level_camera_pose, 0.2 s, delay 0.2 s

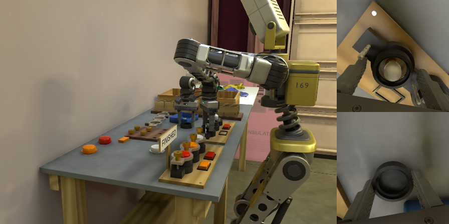R 91 397 1473, 0 100 0, -95 0 32, 56. L 179 363 1314, 0 100 0, -19 0 98, 78. Base. Camera 417, 0 22 97, 100 0 0
R523599618500600500405500532056 L545591578500600500481500598078 B500500500

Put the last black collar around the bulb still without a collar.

R529586619501600502405500532053 L538577575498600499482500598071
